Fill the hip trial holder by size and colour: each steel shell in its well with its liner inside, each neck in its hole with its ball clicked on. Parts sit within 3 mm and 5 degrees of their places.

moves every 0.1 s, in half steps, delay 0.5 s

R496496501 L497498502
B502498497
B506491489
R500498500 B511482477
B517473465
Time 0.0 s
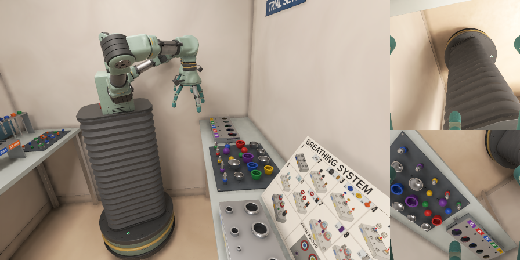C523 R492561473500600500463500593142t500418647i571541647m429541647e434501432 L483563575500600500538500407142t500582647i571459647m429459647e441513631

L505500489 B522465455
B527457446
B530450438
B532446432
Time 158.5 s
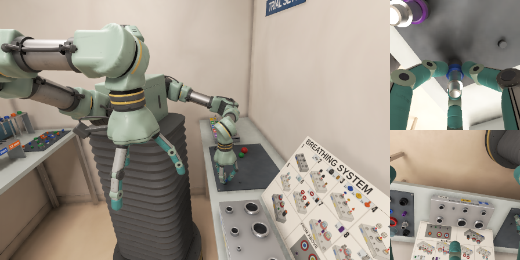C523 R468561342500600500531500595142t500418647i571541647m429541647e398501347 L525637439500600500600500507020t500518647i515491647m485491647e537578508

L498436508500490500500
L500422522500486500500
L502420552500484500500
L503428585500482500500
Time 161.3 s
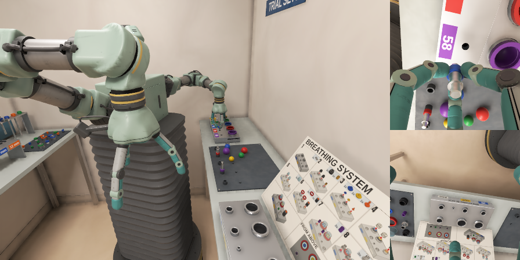C523 R468561342500600500531500595142t500418647i571541647m429541647e398501347 L531618552500600500571500570017t500517646i514492646m486492646e490552609

L503538578502486499500
L500542546502490499500t500489495i488509493
L498530518502494499500
Li489509493
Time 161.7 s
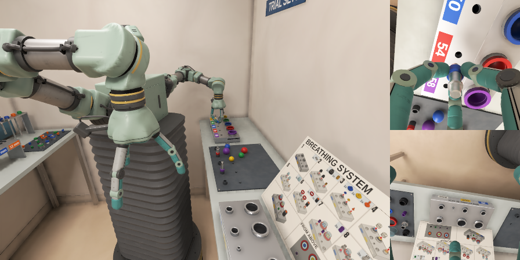C523 R468561342500600500531500595142t500418647i571541647m429541647e398501347 L532619576500600500561500579017t500517646i514492646m486492646e475544614

hold
hold
hold
hold
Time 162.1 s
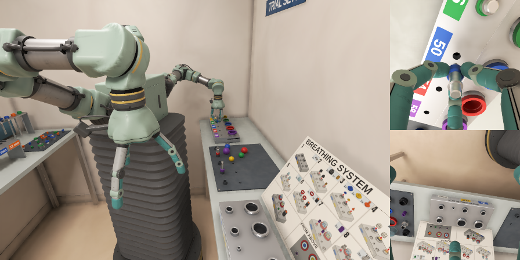C523 R468561342500600500531500595142t500418647i571541647m429541647e398501347 L533625591500600500553500585017t500517646i514492646m486492646e471542615

hold
L499496498
hold
hold
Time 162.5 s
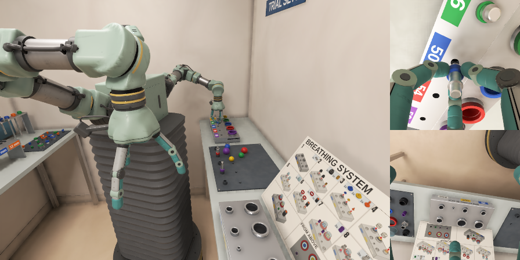C523 R468561342500600500531500595142t500418647i571541647m429541647e398501347 L533627592500600500552500586017t500517646i514492646m486492646e471542615

L499500498
L499506498
L497510499
L498510501
L498510501
L498510501
L497512499
L497510499
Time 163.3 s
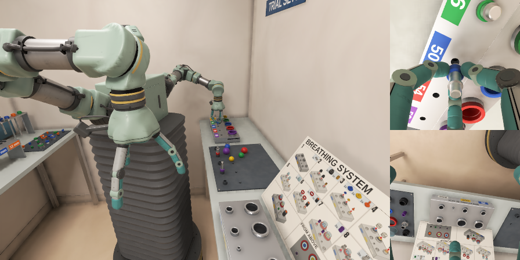C523 R468561342500600500531500595142t500418647i571541647m429541647e398501347 L533627592500600501552500586017t500517646i514492646m486492646e472542615

L499510498
L498510501
L498510501
hold
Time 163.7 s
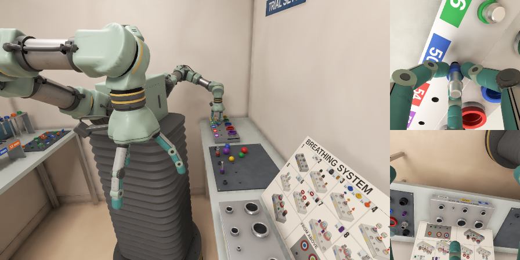C523 R468561342500600500531500595142t500418647i571541647m429541647e398501347 L533630592500600500552500585017t500517646i514492646m486492646e472543615

Li488508493m510508494
Li487508493m511508494
hold
Li488508494m510507494
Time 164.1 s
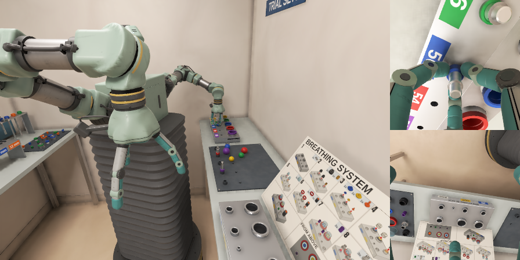C523 R468561342500600500531500595142t500418647i571541647m429541647e398501347 L533632592500600501552500586017t500517646i514492646m486492646e473543615

L497498499497498499500t500495497i494504497m505504497
Lt500501500i500501500m501500500
L497498499500496500500t500501500i501499500m499499500
Lt500502500i503499500m498499500
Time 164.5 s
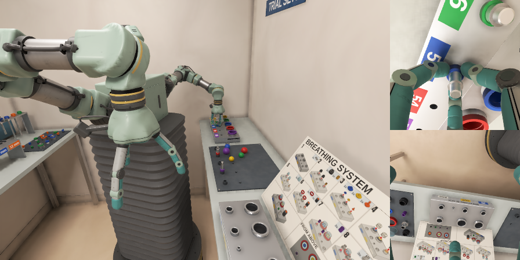C523 R468561342500600500531500595142t500418647i571541647m429541647e398501347 L533633592500600501552500586017t500517646i514492646m486492646e474544615

L500498500500496500500t500503500i503498500m497498500
L498498501500496500500t500506500i506497500m495497500
L499486503t500506500e492504503
L498462501500498500500t500506500
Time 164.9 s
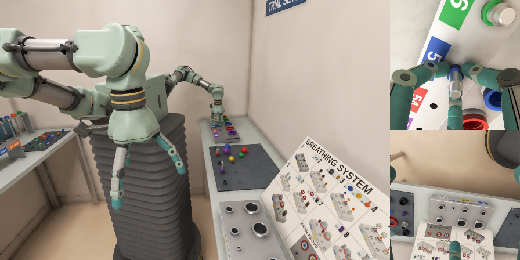C523 R468561342500600500531500595142t500418647i571541647m429541647e398501347 L533633592500600499551500586018t500518646i514492646m485492646e473543615

L498438487t500502500
L494420463500498500500t500499500
L490428429
L487452400500498500500
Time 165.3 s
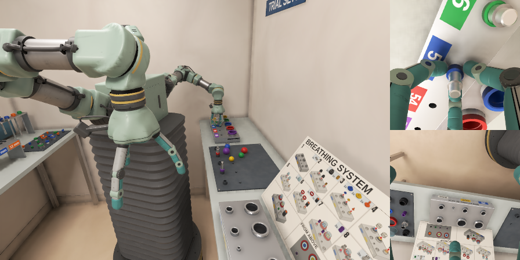C523 R468561342500600500531500595142t500418647i571541647m429541647e398501347 L533633592500600500549500587026t500521646i517490646m482490646e473544614

L485478379
L483492370500498500500
L483496370
L483498370
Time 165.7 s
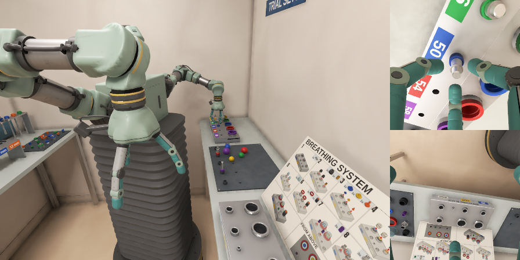C523 R468561342500600500531500595142t500418647i571541647m429541647e398501347 L533624590500600500548500588033t500526646i521488646m479488646e471543615

L483498370498498501500
L482498369
L484496368e611550433
L482498369500498500500
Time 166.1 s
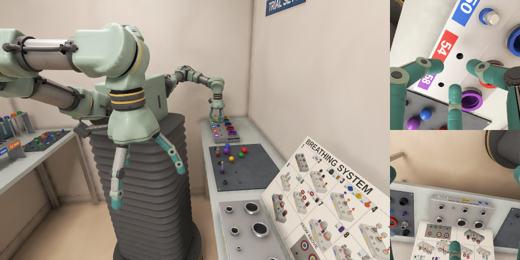C523 R468561342500600500531500595142t500418647i571541647m429541647e398501347 L531618570500600500547500588033t500524646i521488646m479488646e477545614

L483498370
L483498370
L483498373497498499500
L483502378
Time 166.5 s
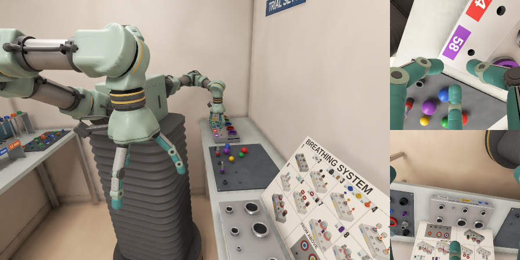C523 R468561342500600500531500595142t500418647i571541647m429541647e398501347 L528618546500600500546500589033t500524646i521488646m479488646e494554607

L486506395500498500500
L487512419500498500500
L492512450
L494508477
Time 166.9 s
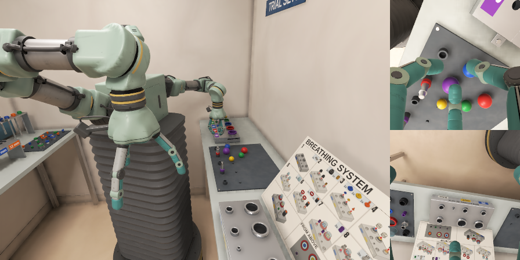C523 R468561342500600500531500595142t500418647i571541647m429541647e398501347 L525618522500600501545500589033t500524646i521488646m479488646e514563591

hold
hold
hold
hold
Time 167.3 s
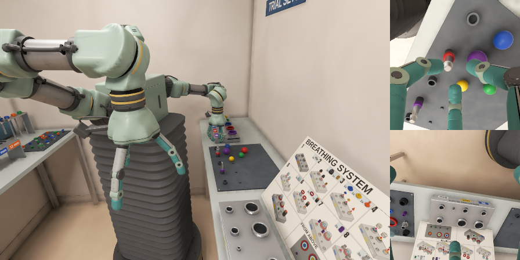C523 R468561342500600500531500595142t500418647i571541647m429541647e398501347 L523619502500600500544500590033t500524646i521488646m479488646e528569571

hold
hold
L499498503
L501498504
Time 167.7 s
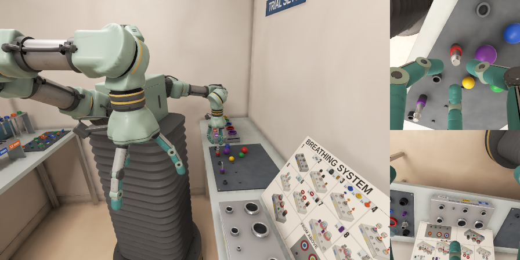C523 R468561342500600500531500595142t500418647i571541647m429541647e398501347 L523621499500600500544500590033t500524646i521488646m479488646e530571568

hold
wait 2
L497514502
L497530502
L497550502
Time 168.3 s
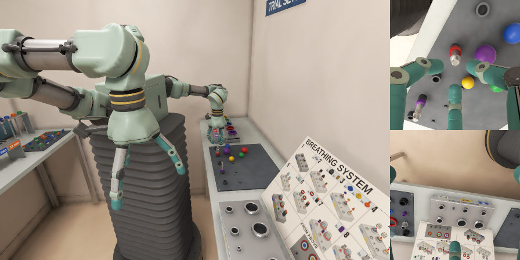C523 R468561342500600500531500595142t500418647i571541647m429541647e398501347 L523621499500600500544500590033t500524646i521488646m479488646e530571568

L499558503
L498558501
L498550501
L497538502
L497526502
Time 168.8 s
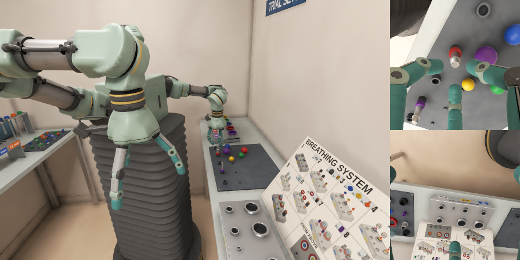C523 R468561342500600500531500595142t500418647i571541647m429541647e398501347 L523623499500600500544500590033t500524646i521488646m479488646e529572568

L499514503
hold
hold
L498498501
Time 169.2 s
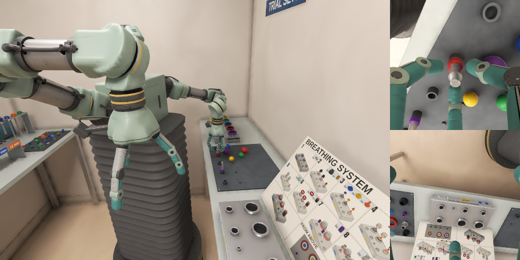C523 R468561342500600500531500595142t500418647i571541647m429541647e398501347 L523634499500600500544500590033t500524646i521488646m479488646e527578569

hold
Lt500497500i497502500m503502500
Lt500496500i496502500m504502500
Lt500496500i496502500m504502500
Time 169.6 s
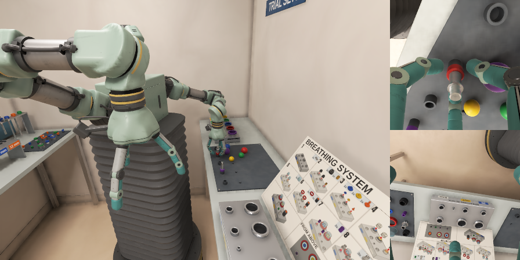C523 R468561342500600500531500595142t500418647i571541647m429541647e398501347 L523637499500600500544500590033t500524646i521488646m479488646e526580569

Lt500496500i496502500m504502500
Lt500496500i496502500m504502500
Lt500496500i496502500m504502500
Lt500498500i496502500m504502500
Lt500497499i496502498m504502498
Lt500492496i489507494m511506494
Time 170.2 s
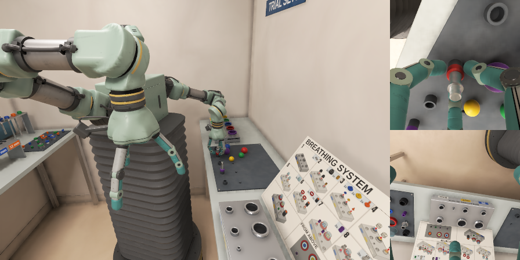C523 R468561342500600500531500595142t500418647i571541647m429541647e398501347 L523637499500600500544500590025t500520646i518490646m483490646e526580569

Lt500486493i483510489m518510489
L498496501t500485492i482510488m518511488
L498482501t500486493i482510489m517510489
L499466506e508476502
L502452520500498500500e504464517
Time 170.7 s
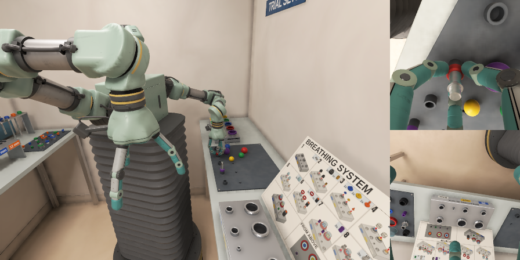C523 R468561342500600500531500595142t500418647i571541647m429541647e398501347 L523637499500600500544500590019t500518647i515491647m485491647e526580569

L505448543500496500500
L510458574500494500500
L512472601500494500500
L515486616500494500500
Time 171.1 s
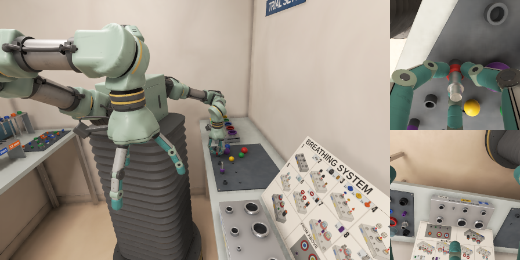C523 R468561342500600500531500595142t500418647i571541647m429541647e398501347 L523637499500600500544500590016t500517646i514492646m487492646e526580569

L515494621500494500500
L517496620500494500500
L517498620500494500500
L517498620500494500500
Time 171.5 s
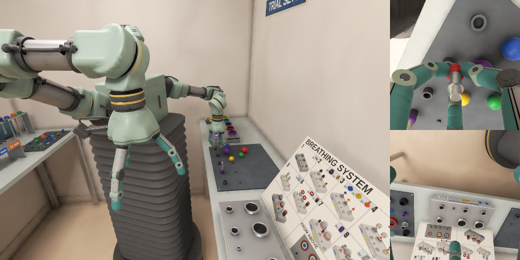C523 R468561341500600500531500595142t500418647i571541647m429541647e398501347 L524629505500600500542500591016t500517646i514492646m487492646e524573576

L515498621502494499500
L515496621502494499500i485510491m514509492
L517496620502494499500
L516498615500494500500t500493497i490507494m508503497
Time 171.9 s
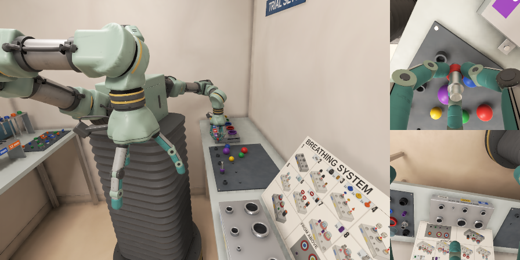C523 R468561342500600500531500595142t500418647i571541647m429541647e398501347 L527627526500600500538500592016t500517646i514492646m487492646e509566595

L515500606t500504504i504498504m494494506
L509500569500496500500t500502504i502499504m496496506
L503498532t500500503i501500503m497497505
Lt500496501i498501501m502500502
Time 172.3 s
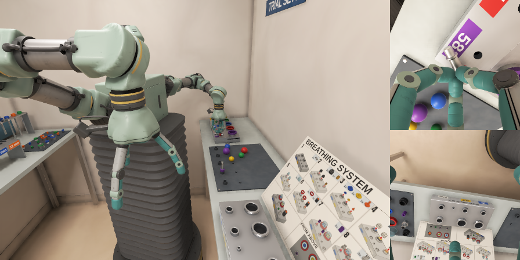C523 R468561342500600500531500595142t500418647i571541647m429541647e398501347 L530627548500600500535500594000t500509643i506496642m495499640e493556607

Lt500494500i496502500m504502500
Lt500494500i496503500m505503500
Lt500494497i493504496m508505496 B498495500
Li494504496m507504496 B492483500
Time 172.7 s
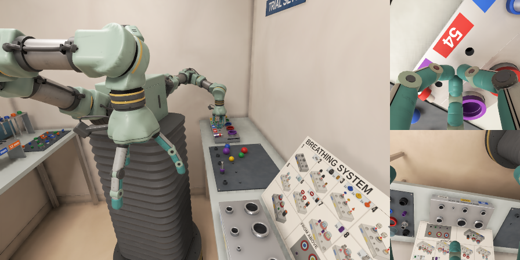C523 R468561342500600500531500595142t500418647i571541647m429541647e398501347 L533627567500600500532500595005t500512646i508495646m492496645e482548612

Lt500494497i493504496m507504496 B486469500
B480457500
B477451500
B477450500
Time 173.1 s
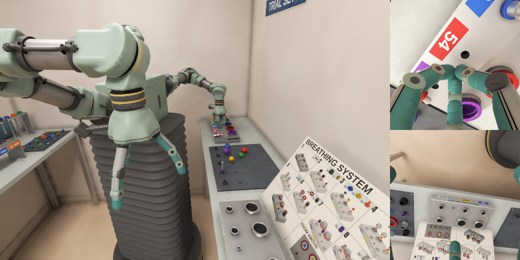C523 R468561342500600500531500595142t500418647i571541647m429541647e398501347 L533627568500600500532500595000t500508648i507496647m493496648e482548612

B479455500
B484465500
Li494504497 B491479500
hold
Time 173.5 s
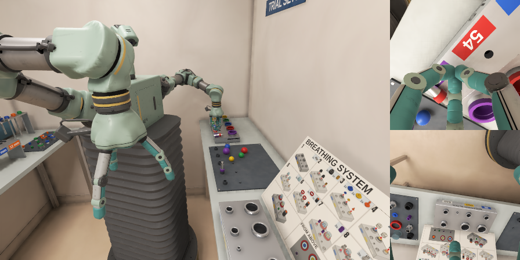C523 R460560334499600500531500595142t500418647i571541647m429541647e389501338 L525628559499600500531500595000t500507647i507496647m494496647e473548603

Lt500495498m506503497
hold
Lt500495497
hold
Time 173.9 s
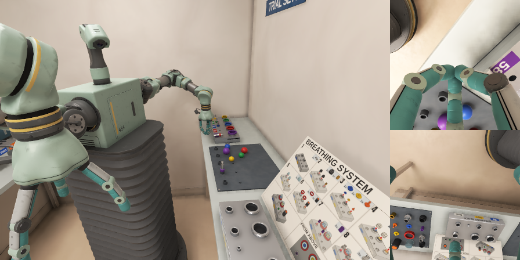C523 R444561316500600501531499595142t500418647i571541647m429541647e375501323 L509626542500600501532499595000t500507647i506496647m494496648e459548587

hold
hold
hold
hold
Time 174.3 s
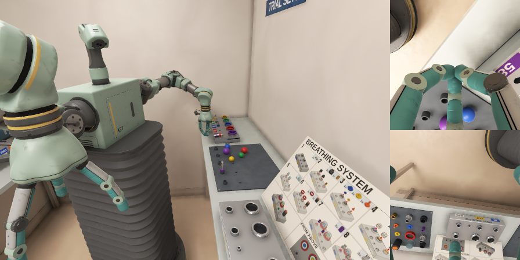C523 R445560317499600500531500595142t500418647i571541647m429541647e375500321 L510628542499600500531500595000t500507648i507496647m494496648e458548586

hold
Lt500496498i494503497
hold
L497494499499498498500t500497498i495503497m505503497
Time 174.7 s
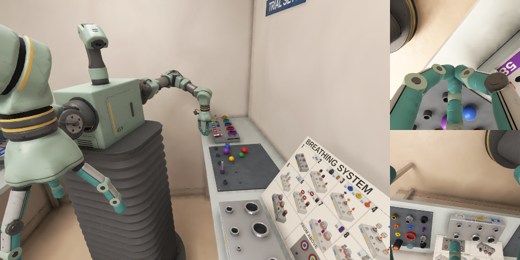C523 R444561315500600500531500595142t500418647i571541647m429541647e374501321 L509627541500600500532500595000t500507647i506496647m494496648e458548586

L497490499498492494500t500503499i502499498m498499498
L498484501494484487500t500512499i510494499m490494499
L497478502490476482500t500515500i514492500m486491500
L498472504488470476500
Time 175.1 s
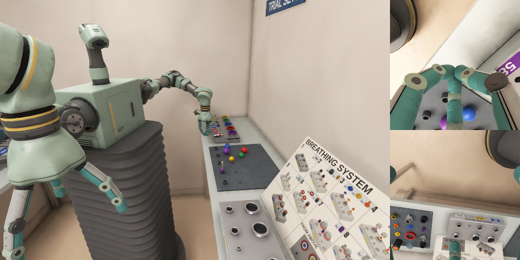C523 R444561316500600500531500595142t500418647i571541647m429541647e374501321 L509627542500600500532500595000t500507647i506496647m494496648e458548586

L501472504487468475500t500506500m493496500
L507474507486466473500
L512480511486466473500i500499500
L517486515486466473500m500501500
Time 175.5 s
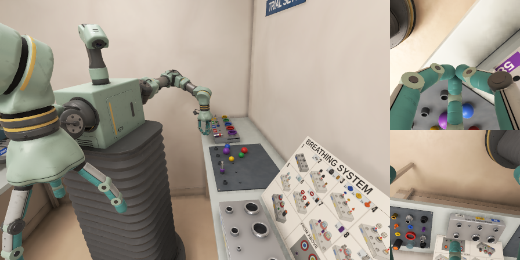C523 R444561316500600500531500595142t500418647i571541647m429541647e374501321 L509626541503600499527500596005t500512646i509495646m491495646e456546586

L520492515486468473500
L520494515486466476500t500499500i500501500
L520496515487466475500
L520498515487466475500
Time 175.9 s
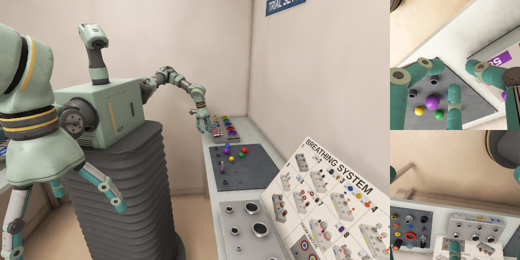C523 R444561316500600500531500595142t500418647i571541647m429541647e374501321 L510621542519598494508505600031t500523647i520488647m480488647e448541589

L519500514487468475500
L516498513488472476500
L512498511490476482500e483520504
L508498509494484487500
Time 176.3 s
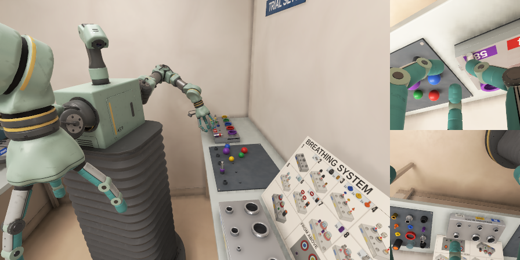C523 R444561316500600500531500595142t500418647i571541647m429541647e374501321 L514620545536593491489514598031t500523646i520488647m480489647e441538590

L505498504
L501498502499496496500
hold
hold
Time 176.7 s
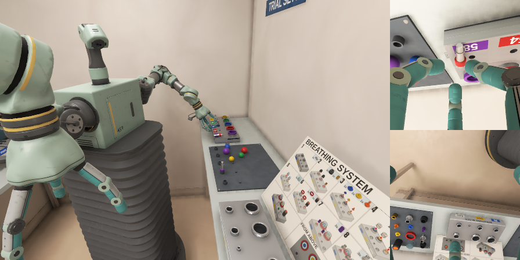C523 R444561316500600500531500595142t500418647i571541647m429541647e374501321 L519620547552585493472524593030t500523646i520489647m480489647e437539590

hold
hold
hold
L497496499
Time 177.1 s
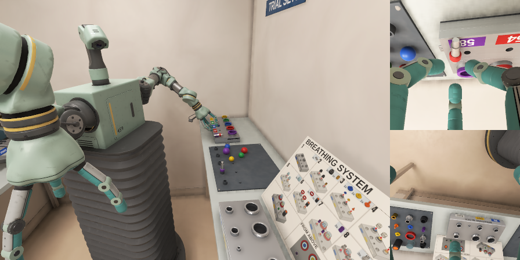C523 R444561316500600500531500595142t500418647i571541647m429541647e374501321 L520620548557582495467528590030t500523646i520489647m480489647e436542590

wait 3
L514518500498502501500e517518500
L530538501498504501500e535532498
L539552500e548534496
L536550499e551526494
L528542498e545514491
L522530497e538512495
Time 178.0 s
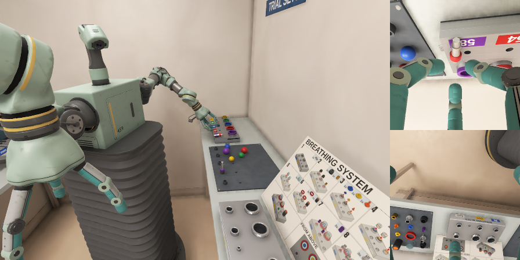C523 R444561316500600500531500595142t500418647i571541647m429541647e374501321 L520620548557582495467528590030t500523646i520489647m480489647e436542590

L510518498
hold
Lt500502501
hold
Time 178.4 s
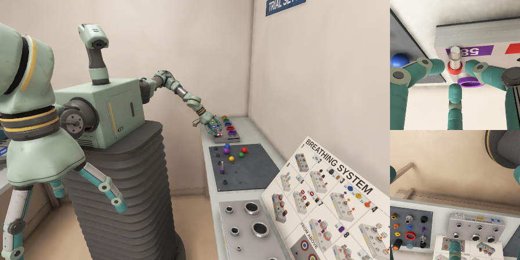C523 R444561316500600500531500595142t500418647i571541647m429541647e374501321 L527629548557582494468529590030t500523646i520489647m480489647e443547590

L498500501500500500500
Lt500498501i496502500m504502500
Lt500496501
Lt500496500i496503500m504502500
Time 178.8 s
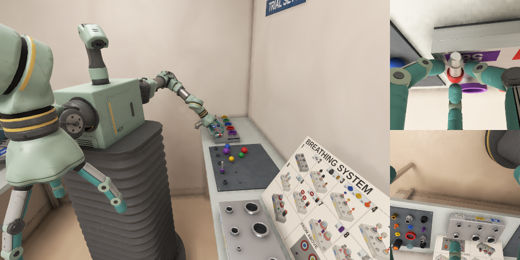C523 R444561316500600500531500595142t500418647i571541647m429541647e374501321 L529632548557582494468529590029t500522646i520489647m480489647e447548589

L497500499t500495500i495503500m505502500
Lt500495500m501500500
Lt500501500i495503500
Lt500498498i496503497m506504497
Lt500493496i490506494m513508494
Lt500488494i487508491m517509491
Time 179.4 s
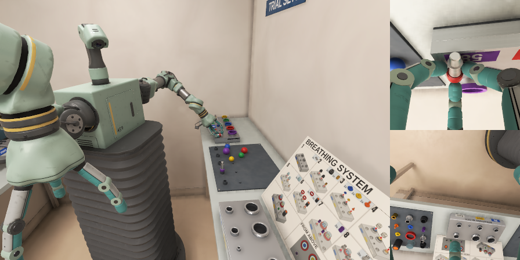C523 R444561316500600500531500595142t500418647i571541647m429541647e374501321 L529632548557582494469529591022t500518647i516491647m483490647e447548589

Lt500491496i490506494m513507493
L498496501
L498486501m512507494
L498474501
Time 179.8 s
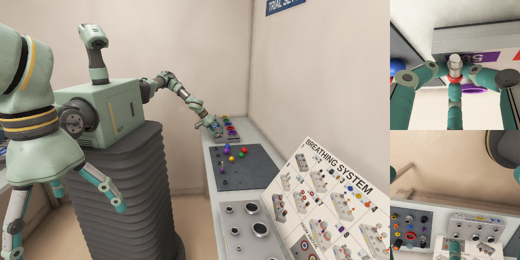C523 R444561316500600500531500595142t500418647i571541647m429541647e374501321 L529632548557582494469529590019t500516646i513492647m483490647e447548589

L497456499
L497444499
L499438498
L500442500
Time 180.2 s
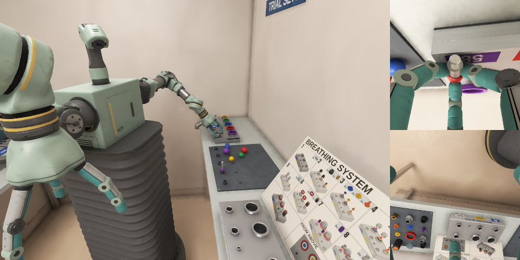C523 R444561316500600500531500595142t500418647i571541647m429541647e374501321 L529632548557582494469529590016t500515646i513493646m484491646e447548589

L500460500t500491496i488507493m513508493
Lt500489495i486508492m515509492
Lt500488494i485508491m517509491
hold
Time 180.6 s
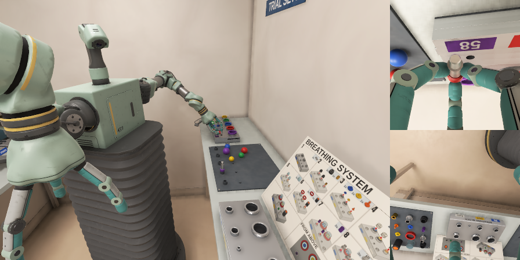C523 R444561316500600500531500595142t500418647i571541647m429541647e374501321 L529626548557582494468529590016t500515646i513493646m484491646e444547590

hold
L498498490503504505500
L497500475506506513500
L498504455512510524500
